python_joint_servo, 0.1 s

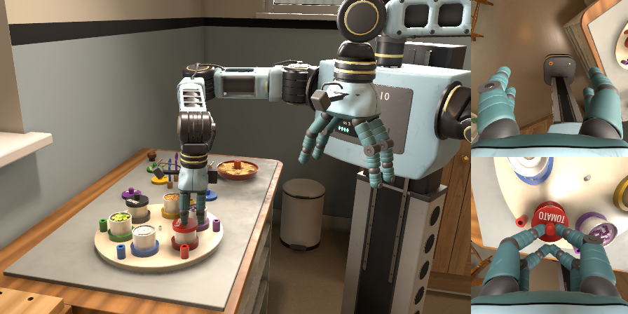R joints 89 58 -98 114 -96 82 7, 436 -227 103, 2 -2 -100, -66 -76 0, 8, tips 19 -11 130, 19 13 130, -19 5 130, -19 -5 130. L joints 142 37 -119 106 -50 87 -33, 411 140 335, 0 0 -100, 0 -100 0, 112, tips 19 66 131, 19 -66 131, -19 -66 131, -19 66 131. Torso joints 669. Base. Camera 964 482 561, -64 -69 -33, -74 67 2
right.servo_j([1.548, 1.019, -1.713, 1.985, -1.677, 1.435, 0.120])
right.gripper.move(0.008)
right.move_thumb(0.019, -0.011, 0.130)
right.move_index(0.019, 0.013, 0.130)
right.move_middle(-0.019, 0.005, 0.130)
right.move_ring(-0.019, -0.005, 0.130)
left.servo_j([2.484, 0.651, -2.076, 1.845, -0.876, 1.521, -0.582])
left.gripper.move(0.112)
left.move_thumb(0.019, 0.066, 0.131)
left.move_index(0.019, -0.066, 0.131)
left.move_middle(-0.019, -0.066, 0.131)
left.move_ring(-0.019, 0.066, 0.131)
torso.move(0.669)
base.move(0.000, 0.000, 0.000)

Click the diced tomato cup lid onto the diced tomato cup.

right.servo_j([1.525, 1.012, -1.725, 1.969, -1.692, 1.411, 0.114])
right.gripper.move(0.000)
right.move_thumb(0.019, 0.007, 0.121)
right.move_index(0.019, -0.016, 0.112)
right.move_middle(-0.019, -0.021, 0.112)
right.move_ring(-0.019, 0.021, 0.112)
left.servo_j([2.481, 0.647, -2.075, 1.837, -0.875, 1.522, -0.585])
